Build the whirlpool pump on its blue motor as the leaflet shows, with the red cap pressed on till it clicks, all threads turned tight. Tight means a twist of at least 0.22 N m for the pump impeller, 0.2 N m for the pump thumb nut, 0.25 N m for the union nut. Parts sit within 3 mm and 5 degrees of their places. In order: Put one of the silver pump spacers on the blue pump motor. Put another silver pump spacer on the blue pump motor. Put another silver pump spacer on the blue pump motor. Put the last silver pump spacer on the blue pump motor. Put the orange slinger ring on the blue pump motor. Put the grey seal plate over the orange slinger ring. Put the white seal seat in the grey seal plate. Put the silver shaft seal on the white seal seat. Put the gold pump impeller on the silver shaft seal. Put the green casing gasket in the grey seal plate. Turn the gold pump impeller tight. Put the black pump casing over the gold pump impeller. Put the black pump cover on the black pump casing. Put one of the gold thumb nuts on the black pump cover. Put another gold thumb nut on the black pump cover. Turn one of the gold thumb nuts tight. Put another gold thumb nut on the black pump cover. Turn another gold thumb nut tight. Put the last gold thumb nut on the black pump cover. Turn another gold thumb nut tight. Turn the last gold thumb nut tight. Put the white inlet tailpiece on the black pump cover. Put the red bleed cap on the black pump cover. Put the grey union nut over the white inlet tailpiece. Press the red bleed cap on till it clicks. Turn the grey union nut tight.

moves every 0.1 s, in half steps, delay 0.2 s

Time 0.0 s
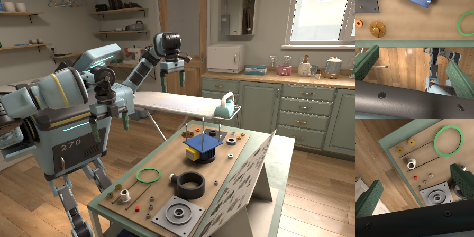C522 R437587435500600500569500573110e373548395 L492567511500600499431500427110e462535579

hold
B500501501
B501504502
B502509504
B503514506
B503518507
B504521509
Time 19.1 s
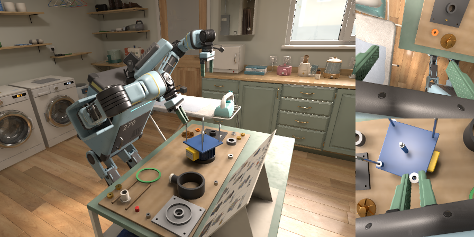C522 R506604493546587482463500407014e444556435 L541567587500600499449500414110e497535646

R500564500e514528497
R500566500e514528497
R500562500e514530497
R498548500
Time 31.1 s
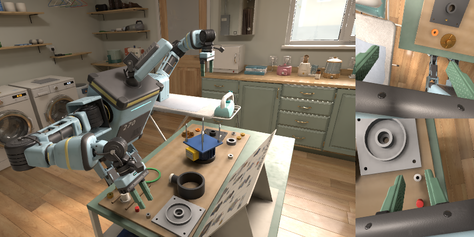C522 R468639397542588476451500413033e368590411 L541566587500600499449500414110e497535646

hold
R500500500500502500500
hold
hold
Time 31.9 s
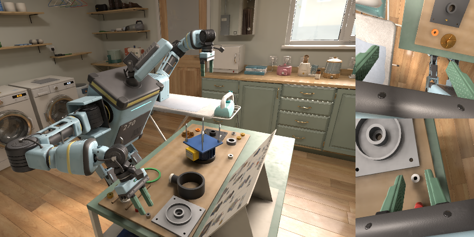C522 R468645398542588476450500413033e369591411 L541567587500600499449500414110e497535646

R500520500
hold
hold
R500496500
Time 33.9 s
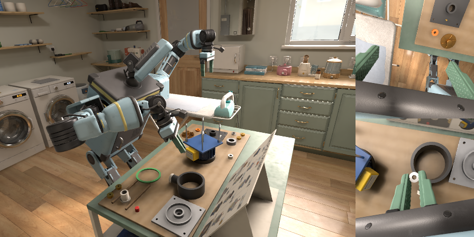C522 R505608446546589496492500400014e413570413 L541566587500600500449500414110e497535646

R561450578500480498500e574470538
R556454573500480498500e566474539
R546472557502484498500e552486531
R532494541502490498500e534494521
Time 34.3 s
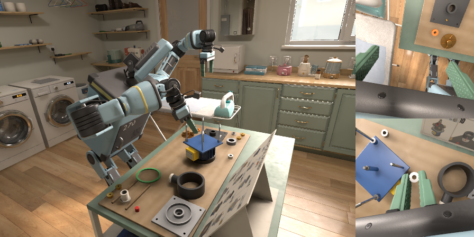C522 R519597464547588503508499400014e430563421 L541567587500600500449500414110e497535646

R518516522500494498500
R507530509500494498500
R502522504
hold
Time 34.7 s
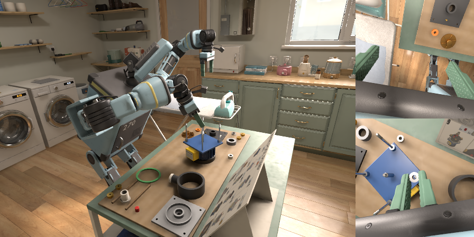C522 R523599471548588507514500401014e435564424 L541567587500600499449500414110e497535646

hold
R498510498
R496518498
R498522498
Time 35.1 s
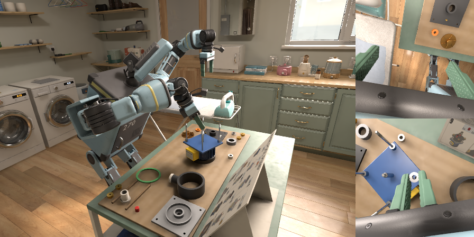C522 R523601471548588507515500401014e435565423 L541567587500600499449500414110e497535646

R500524500
R500538500
R500554500
R500564500e499524492
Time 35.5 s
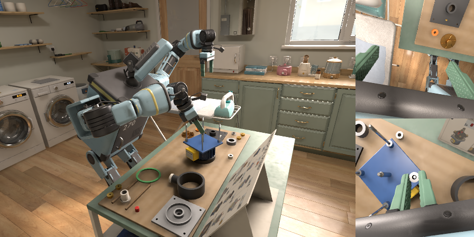C522 R523607470548588507514500401014e435568422 L541567587500600499449500414110e497535646

R500564500500500498500e499520494
R498562500e504526496
R500554500
R500540500
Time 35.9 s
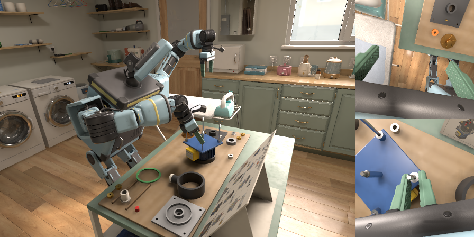C522 R523621470548587507514499401014e435574421 L541566587500600499449500414110e497535646

R500524500
R500510500
R500502500
hold
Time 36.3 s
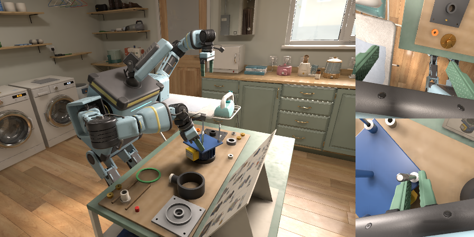C522 R523627470548587507514500401014e435577420 L541566587500600499449500414110e497535646

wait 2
L500500502
L501500508500498500500
L501500514498494500500
L502500518498494498500
L503500524498492498500e488506515
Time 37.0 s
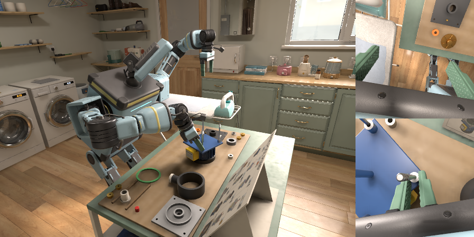C522 R523627470549587507514500401014e435577420 L541567588500600499451499413110e497535648

L501500528498490500500e486506518
L501502532496490500500e486510522
R500502500 L502504536496488498500e485514526
L502506540496486498500e483518528
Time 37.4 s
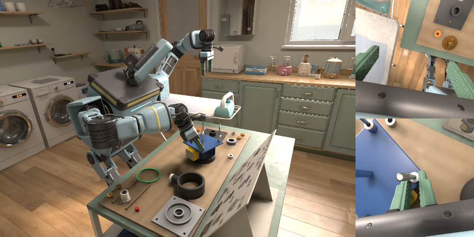C522 R523627470548587507514500401014e435577420 L541567594501600497456497410110e494537652

L500506542494486501500e483520530
L500510542494486503500e483524532
L499514544494486503500e483526532
L499518544492484503500e483532534
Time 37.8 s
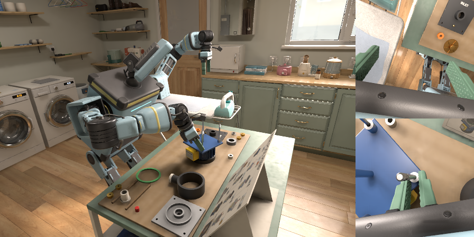C522 R523627470549587507514500401014e435577420 L542568604501600492466493406110e490542659

L499520544492484503500e483536534
L498524542492486503500e485538532
L498528536490486505500e487542532
L497532532490486505500e491544529
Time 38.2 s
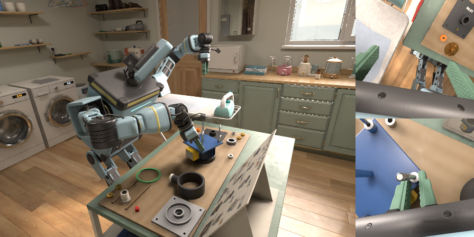C522 R523627470549587507514500401014e435577420 L541573613501599486478486403110e487550666

L497534530491488507500
L499536524491490507500
L500538516491492507500e504552522
L499540508491494507500e508552517
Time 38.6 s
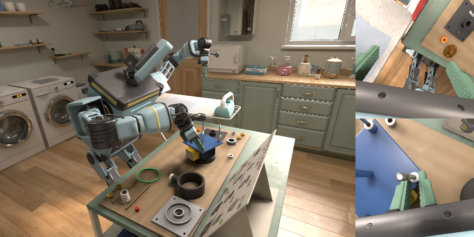C522 R523627470548587507514500401014e435577420 L541580620498597478488478403110e485560672

L500542502491496507500e511552513
L500540496493498509500e517552508
L501538490495500509500e521550504
L502536482495500507500e524548499
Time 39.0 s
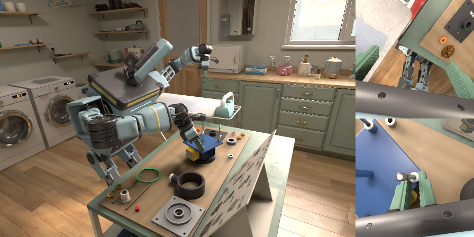C522 R523627470548587507514499401014e435577420 L540589621493595471493470405110e488572675

L503532476495502507500e528542495
L503530472497504506500e531536491
L503526468498506504500e533534488
L502522464500506502500e537528484
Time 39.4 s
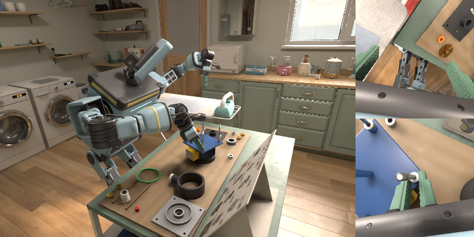C522 R523627470548587507514500401014e435577420 L541597616488594467493466406110e493582674

L502518462502506502500e536522482
L502514460504508502500e536516482
L502510460504508500500e536510480
L502506460506508497500e534506476
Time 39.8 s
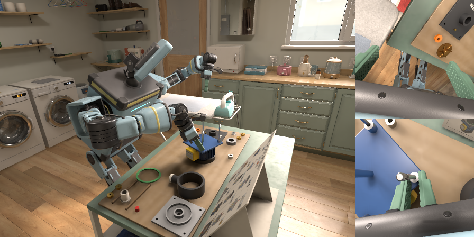C522 R523627470548587507514500401014e435577420 L542601608485594469489467406110e501587671

L500504462508508497500e533504474
L500500464508508497500
L498498466508506495500
L499496470510506495500
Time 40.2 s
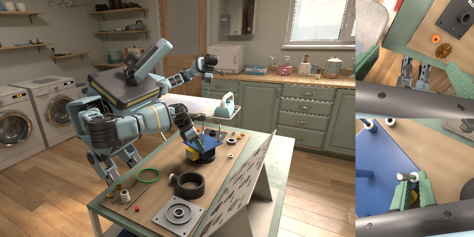C522 R523627470548587507514499401014e435577420 L542602599485596475482473405110e509588665

L499494472512506495500
L499492474511504493500
L497492476509504493500
L498490480509502493500
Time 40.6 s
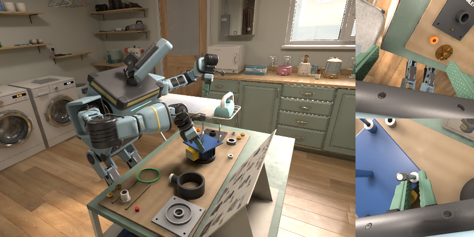C522 R523627470548587507514500401014e435577420 L542601593488598484477481404110e517589658

L498490484511502493500
L499492486509502493500
L499492490507502493500e497464494
L499492492507500493500e482432504
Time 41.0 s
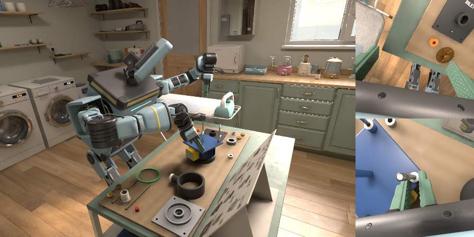C522 R523627470549587507514499401014e435577420 L541599589493599491475490404110e520584654

L499492494507500493500e484444504
L499490494507500493500
L500490496506500495500
L502496498506500497500
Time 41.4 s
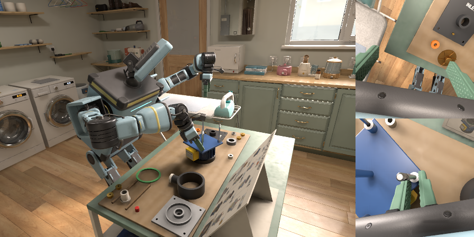C522 R523627470549587507514500401014e435577420 L541597587498600497474497403110e518574654

L502496498504500498500
L500498498502500498500
hold
hold
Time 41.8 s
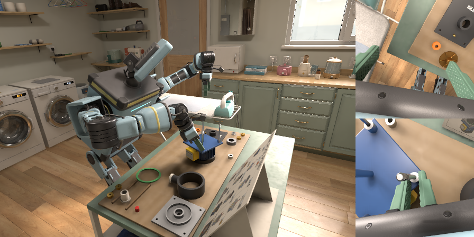C522 R523627470549587507514500401014e435577420 L541596587500600500474500403110e519573653

R500502500500500502513
hold
hold
hold
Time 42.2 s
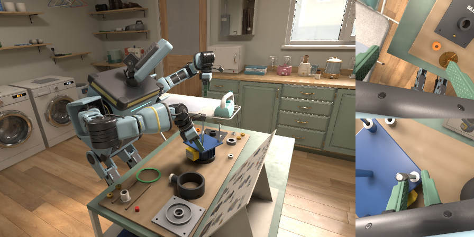C522 R523627470548588507514500401027e436577420 L541596587500600500474500403110e519573653

R500496500 L500502500500500500490
R500480498500500502500 L495514492
R498466496499500506503 L488532485500500500480e498500502
R487474487497500512500 L479556476
R473494475498502520505 L475574468500500500490
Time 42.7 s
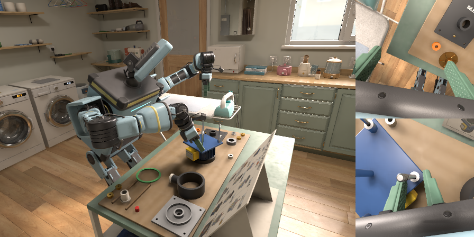C522 R523624470547588507514500401027e436575421 L540598586500600500474500403093e519573653

R466506445503514524500 L470586461
R461512418506530523504e468498483 L468590459500500500490
R459510398512544521500e457500478 L467590457
R460506388514554519504e451504477 L468590459498500500490
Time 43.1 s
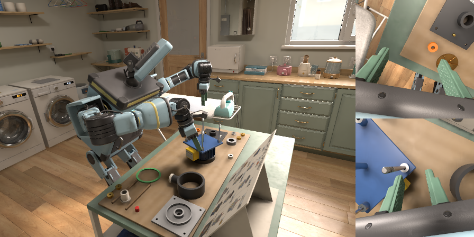C522 R517623461533594504507502400039e432574419 L534615578500600501474501403073e521577651

R460504384512560519500e456506481 L470586461
R460502386510560517505e462506484 L472576465498500500490
R462500385510560515500e467502487 L479558474
R460506384508560517504e477498492 L484540484
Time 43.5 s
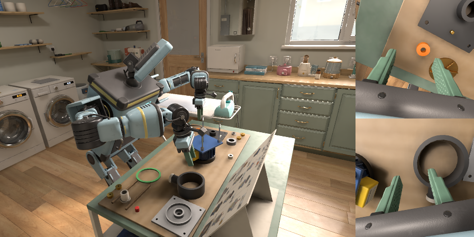C522 R508624436521598503465510407048e422575414 L528635569500600500474500403053e526580645

R460508386504560518500 L491520491500500500500
R463512393504560516500
R469536413501554514500
R479556436499548512500
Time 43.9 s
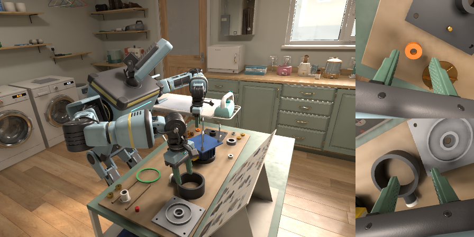C522 R500626411509600501426508433052e418576413 L525642566500600500474500403049e528581642

R488560465499538510500
R495550486499526506503e506514501
R498528496498514502500e504506500
R500508500e502502500
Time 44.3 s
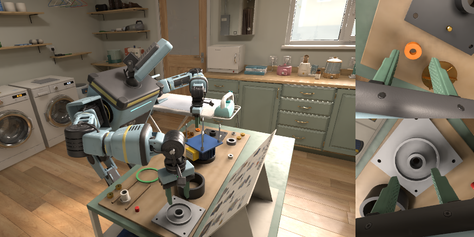C522 R495637399501600501408501462052e419580412 L525642566500600500475500403049e528581643

Re502500500
hold
hold
hold
